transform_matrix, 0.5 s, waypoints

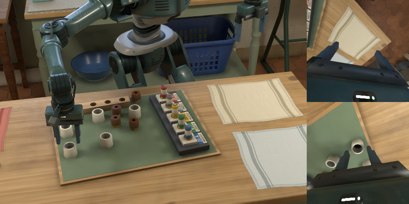R 406 -648 892, 0 -1 -100, -54 -84 1, 52. L 475 75 1072, 0 0 -100, 0 100 0, 110. Base. Camera 1544 -1116 1849, -67 48 -56, 59 81 -2
right matrix: 0.840 -0.543 0.000 0.406 -0.543 -0.839 -0.006 -0.648 0.003 0.006 -1.000 0.892; gripper: 0.052
left matrix: -1.000 0.000 0.000 0.475 0.000 1.000 -0.001 0.075 0.000 -0.001 -1.000 1.072; gripper: 0.110
base: 0.000 0.000 0.000

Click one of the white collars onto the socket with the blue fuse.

right matrix: 0.835 -0.551 -0.001 0.406 -0.551 -0.835 0.006 -0.648 -0.004 -0.005 -1.000 0.860
